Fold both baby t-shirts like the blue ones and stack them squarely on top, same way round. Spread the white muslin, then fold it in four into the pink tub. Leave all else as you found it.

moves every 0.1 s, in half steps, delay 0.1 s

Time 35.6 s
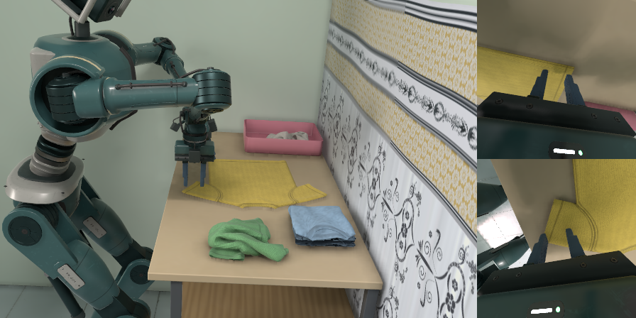C521 R474659590500600500600500506037e487570524 L485658647534594501494501600033e434582710

R500512500 L497512499
R500510500 L500508500
R500510500 L500508500
R500510500 L500508500
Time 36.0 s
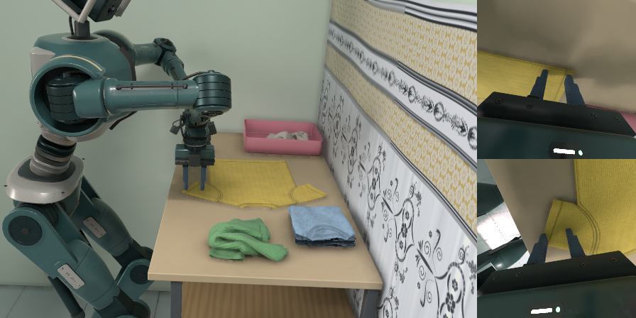C521 R474661590500600500600500506037e487572525 L485660647534594501494501600033e434583709

R500506500 L500506500
R500504500500500500497 L500504500
R500504500
hold
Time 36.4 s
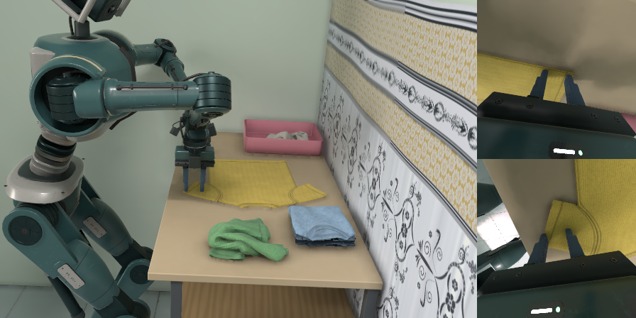C521 R474662590500600500600500506034e487572525 L485662647534594501494501600033e434584709

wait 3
L502502499
R500504500
R500506500 L500504500
L500504500499500498497
L501504502500500500508
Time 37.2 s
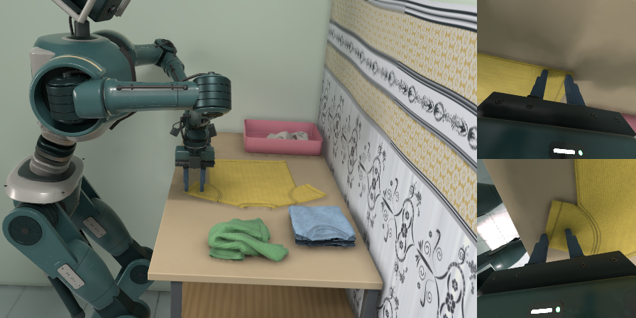C521 R474662590500600500600500506034e487572525 L485662646534594501495501600033e435584709

L500502500498500501490
hold
L500502500500500500507
hold
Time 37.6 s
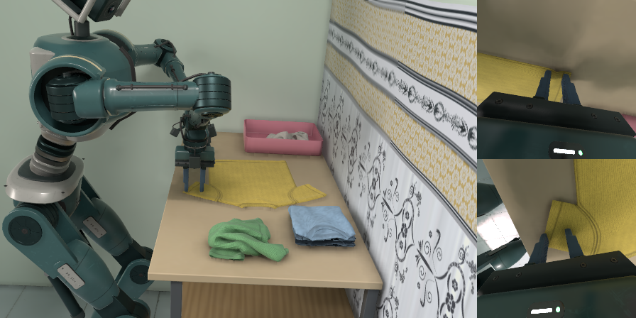C521 R474662590500600500600500506034e487573525 L485662646534594500494502600022e434584709

hold
hold
R502506499500500500496 L500502500498498501494
R504506500500500500490 L499502498498498501490
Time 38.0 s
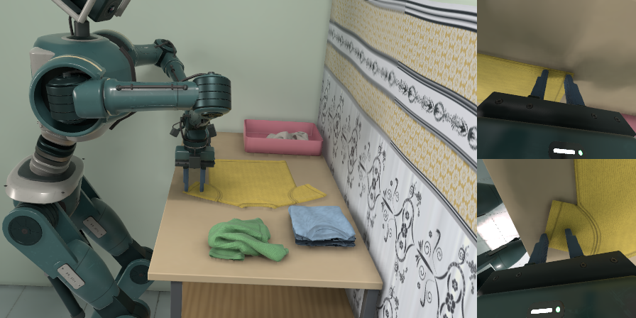C521 R474662590500600500600500506034e487573525 L485662646535594501495501600032e435584709

R507506500 L501502497500500500500
R506506499500500500494 L500502496500500500490
R506506499 L500502496
R506506499500500500495 L500502496500500500490
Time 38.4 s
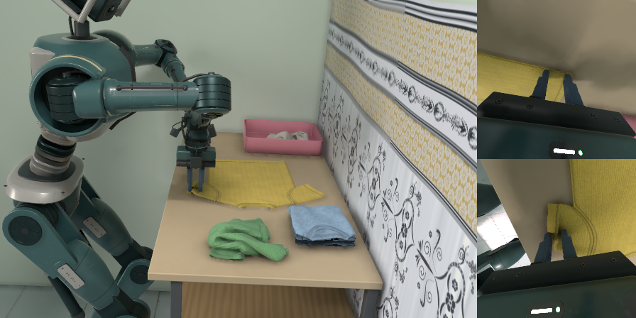C521 R475662590500600500600500507019e487573525 L485662646534594501494502600024e435584709

R506504499 L502502496500500500490
R506504499499500498495 L502502496500500500490
R506504499 L501502497500500500497
R506504499500500500497 L501502497498500501496
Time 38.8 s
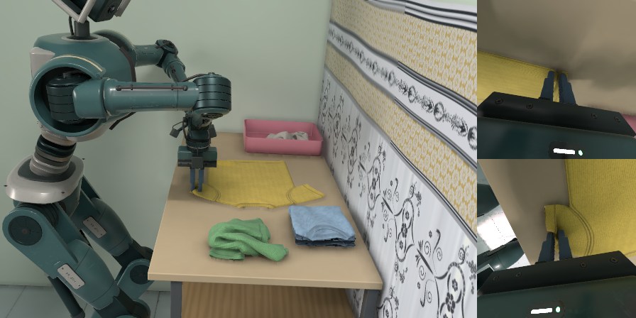C521 R476662590500600500600500507009e487573525 L485662645535594501494501600009e436585708

R506504499 L501502497
R506504499 L501502497500500500495
R506504499 L500502496
R506504499
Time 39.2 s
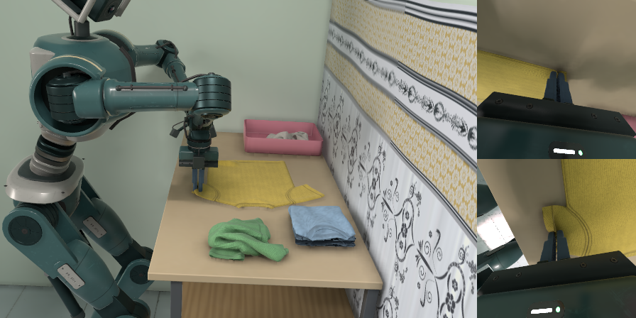C521 R477662590500600501600500507005e487573524 L485662644535594500494502600003e436585708

R504504500 L501502497
hold
hold
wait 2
R506490499 L503494501500500507500
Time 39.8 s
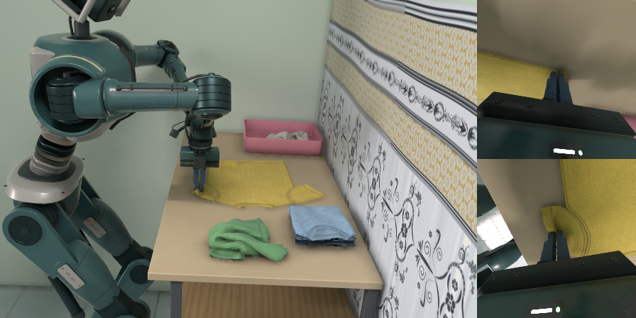C521 R478662590500600500600500507005e487573524 L485662644535594501494502600003e437585708

R512476500 L504484500499500514500
R517466501 L508478498500500519500
R518466503 L508478498500500519500
R520468502 L509480499500500519500
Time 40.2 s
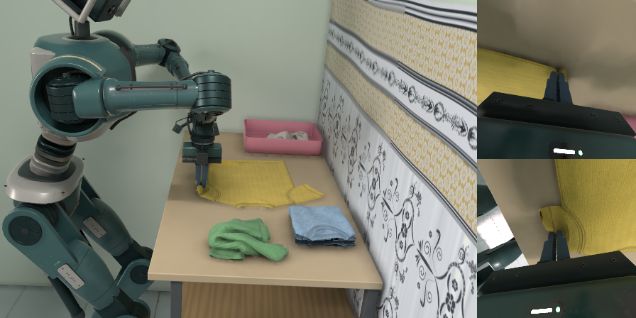C521 R480658590500600500600500507005e487571523 L486660644526596500493502600002e439583707

R523470503 L511482498502500518500
R524472502 L511484498502502518500
R524476502 L512486500500502519500
R529478501 L514488501498500520500
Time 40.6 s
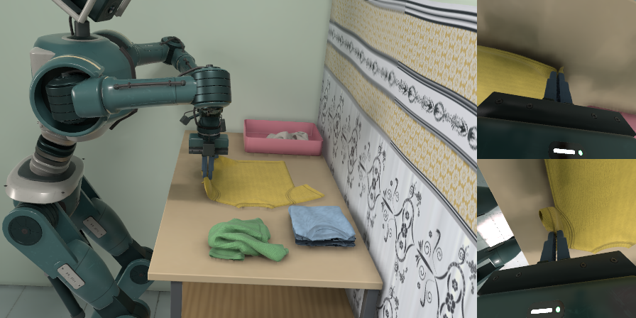C521 R484652591500600500600500507005e486568522 L488656643513599501494500600002e443580705

R532480502 L516488500499500522500e531486481
R536480501 L519490500500500523500
R540480504 L522490501501500525500
R543482504 L525490499501500525500
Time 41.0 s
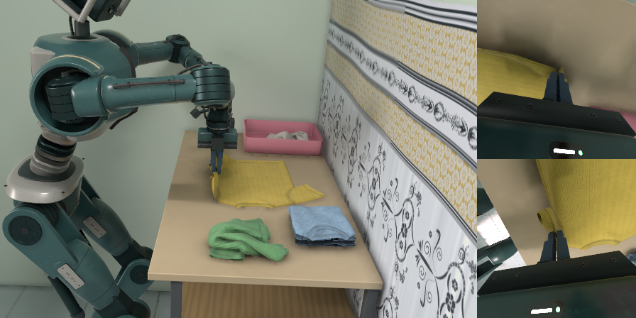C521 R491647591500600500600500507005e486566521 L491653643498600500494500600002e449578701

R543484502 L525492499500500523500
R543488502 L524494502500500523500
R542494503 L523496500500500523500
R540500504498500501500 L523498500500500523500
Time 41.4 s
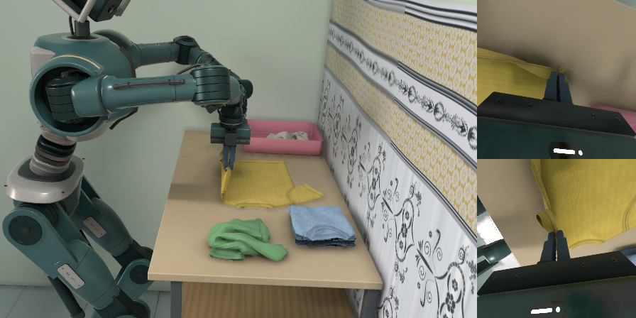C521 R500644591500600500600500506005e486566521 L496651643480598500494499600002e456578695

R539504502499500503500 L521502499499500522500
R537510503500500504500 L519504500499500522500
R536514501500500504500 L517506501499500522500
R537520503500500504500 L520508502499500522500
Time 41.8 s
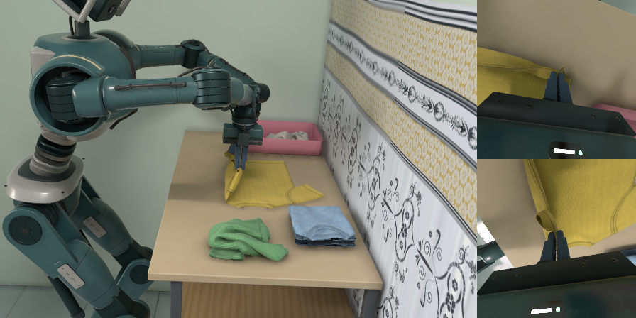C521 R509645592497600500600503507005e487570525 L501652643463593499494498600002e464581686

R537524503500500504500 L521512504502500522500
R535530504 L520514502502500522500
R536534501499500503500 L517516501501500521500
R536538501500500504500 L518520503501500521500
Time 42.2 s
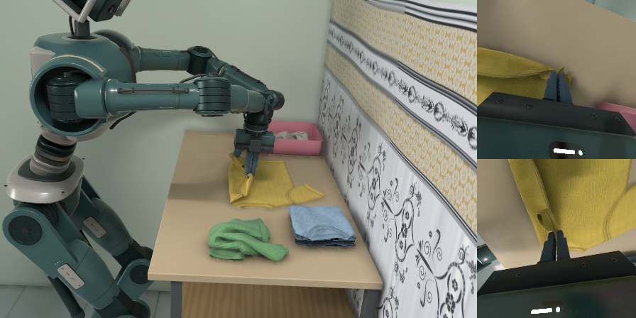C521 R516650593494600500600506506005e487574528 L505654644450586499494497600002e469584678

R533538501500500504500 L515520502501500521500
R520526502 L510512501499500514500
R507510500
R501500502
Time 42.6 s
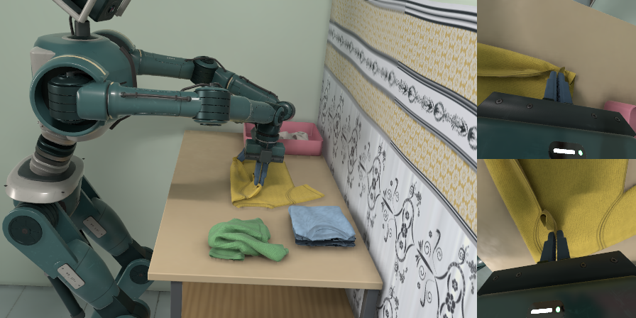C521 R522657593491600500599509507005e486581533 L508657644438579499495497600002e474590667

hold
R500500500
R486486499 L491490501501500502500
R466470498 L479478501500500504500
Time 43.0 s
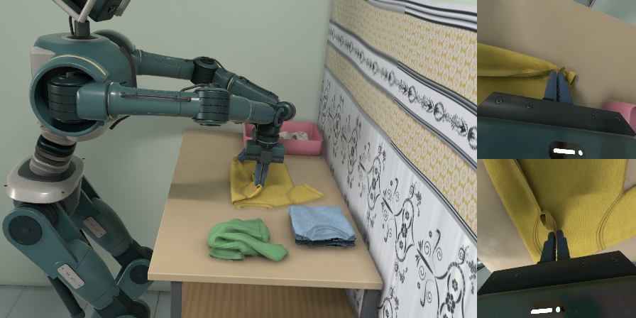C521 R522657593492600500599508507005e486581533 L508657644438579499495497600002e474590667

R457464498 L475472501500500507500
R460468496 L478474502500500507500
R467474497 L484480500500500507500e500484507
R475480497e499476491 L487484501500500507500e499490505
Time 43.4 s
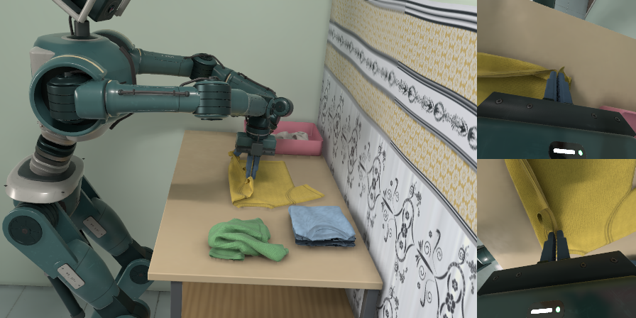C521 R514651593492600500599508507005e487575528 L504652645435576499495497600002e473588671

R481486500 L491488501500500507500e503496498
R488492500 L494492501500500507500e502502496
hold
R502504499 L503500501499500503500
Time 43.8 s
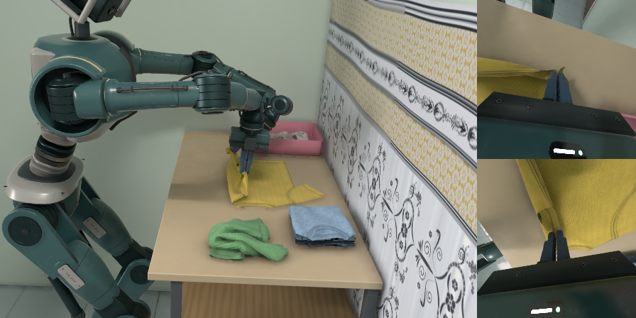C521 R510647592492600500599508507005e487572526 L502649645431573499495497600002e473586672

R508508502 L508504502
R513516502 L510508501
R519522500 L514510501
R523526500 L520512502
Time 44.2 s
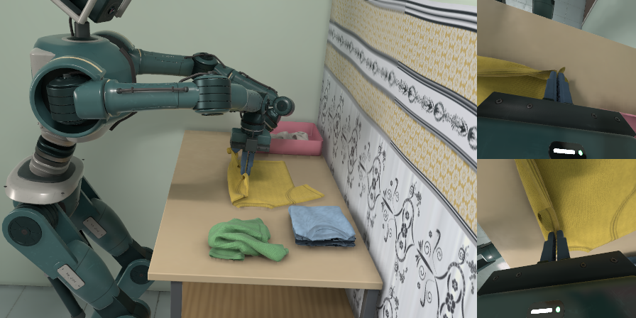C521 R512649592492600500599508506005e487574527 L503650645431572499495497600002e474588669

R532532502 L524516502
R534536502 L527520502
R526528500 L521516499
R512512500500500500500 L509506499
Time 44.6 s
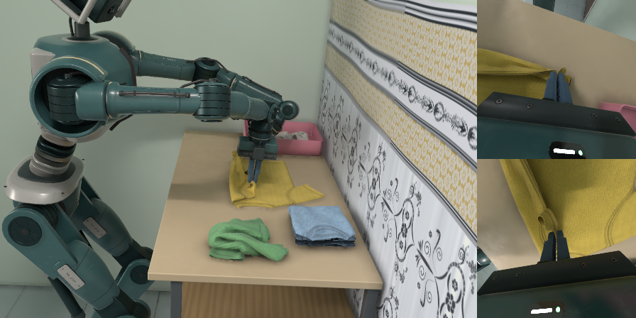C521 R517655593492600500599508506005e487578531 L507653645430572499495497600002e476590662

hold
hold
hold
hold
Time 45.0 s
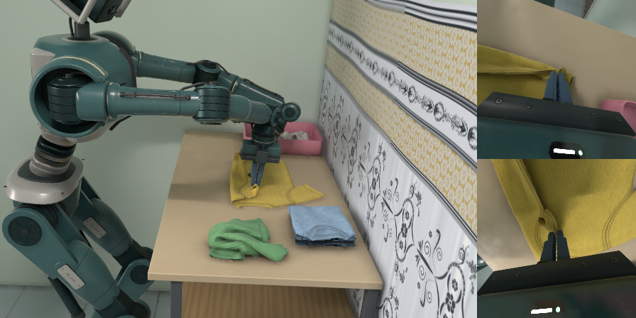C521 R519657593491600500599509507005e487580532 L509654645431572499495497600002e477591660

L500500500
R500500500500500500504 L500502500500500500510
R501504502501500497500 L500504500500500500507
R503506501500500496510 L502504499500500500509
R504506500500500493500 L503504501
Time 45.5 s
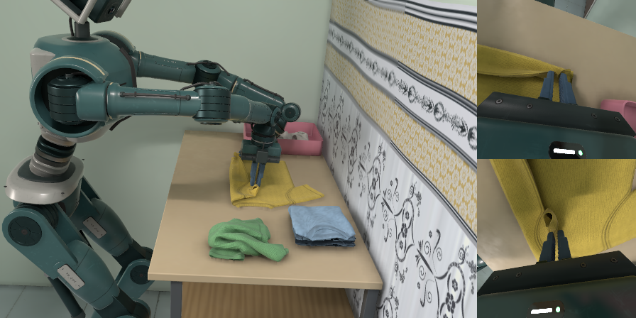C521 R519657593492600500599508507007e487580532 L509654645431572499495497600012e477591660

R504504500500500493507 L504504500500500500512
R507502500500500493500 L504502500
R507502500500500496508 L504500500500500500509
R507502500500500496500 L505500501
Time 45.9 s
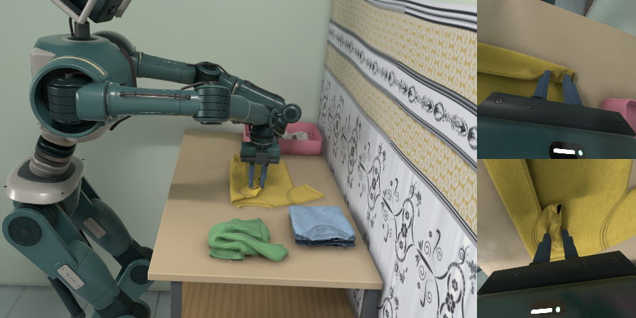C521 R520658593497600500600503507022e487579531 L509655645431572499495497600026e477592658

R512502500500500496500 L509500499501500497500
R517500501 L513496499502500487500
R524498502 L519490500501500478500
R533498503 L523486503500500477500
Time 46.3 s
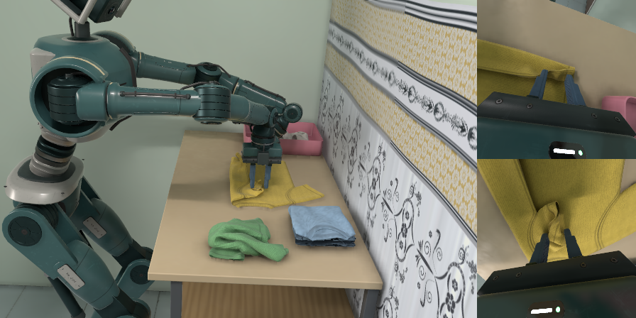C521 R523658593500600500600500507030e487579532 L511655645433574499495496600034e477591658

R537498503 L523482500498500478500
R536498501 L523480500501500478500
R532496502502506496500 L523478503500504477500
R529492501504516491500 L522478501496512474500e488462533
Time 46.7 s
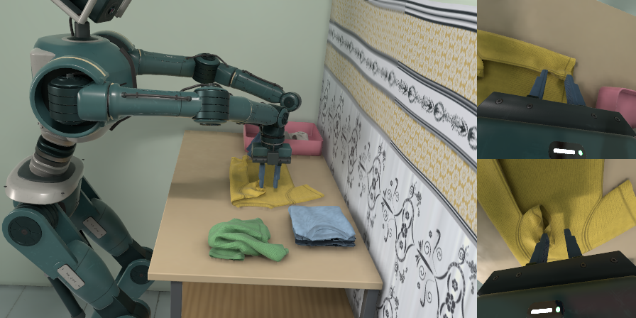C521 R530658593499600500600501507030e486582537 L516651645446584500495497600034e476586666

R526484500503522486500 L518478498495518473500e485462540
R528474499502526485500 L516476500494520471500
R525468499503528486500 L514476501494522471500
R525458499503528486500 L515470502494522471500
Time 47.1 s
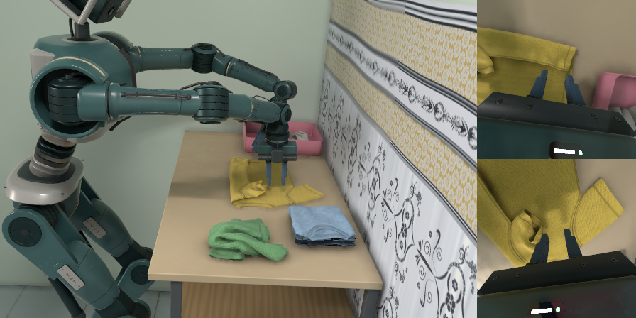C521 R535655593508600501599492492030e486580536 L520647645464593502506500600034e472579673

R521454496503526486500 L514470501495522473500
R520446497505526485500 L514468501495522473500
R518442496505526485500 L513468502494522471500
R518436496503528486500 L510466501494520471500
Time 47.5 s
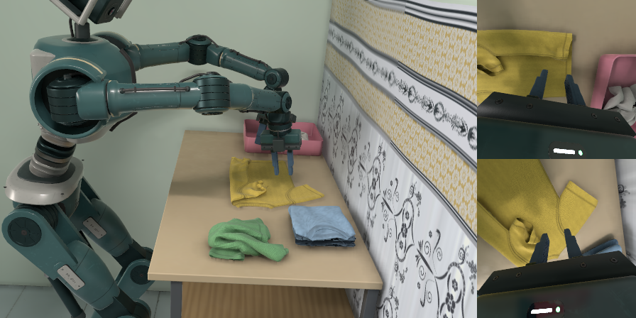C521 R540645593518598502595483473030e486574534 L523640645484599503522501598034e468574681

R514446496503522489500 L507472500495518477500
R504472500501512495500 L504486500
R502492499 L503496501498502497500
hold
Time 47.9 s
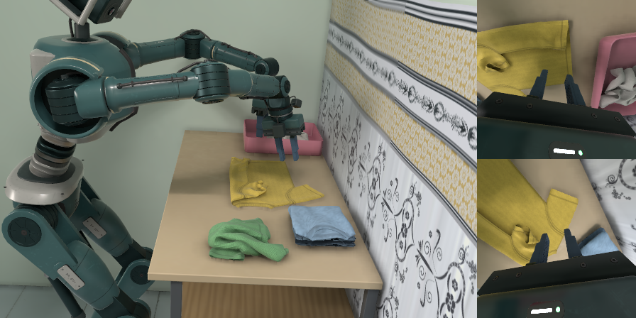C521 R543635592526597500588477459030e485567533 L525635646500600500533500594034e463571687

hold
R469512500500500504494 L503504501500510500500
R442524498500502512488e501488483 L505508501501520502500
R431528498499504514500e501494478 L508508502501524502500
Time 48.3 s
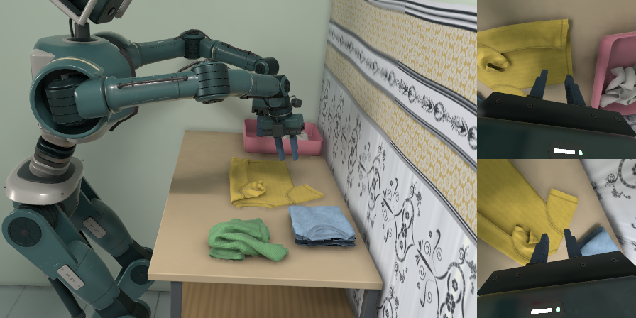C521 R541636592525597500588478458029e486567532 L525635646500600500535500594034e463572687

R435528497499506514492e501500483 L510508501500522500500
R439530500500506516500 L511512503500522500500
R447528497500506516496 L511510503500524500497
R452530499500504516500 L513510502500524500500
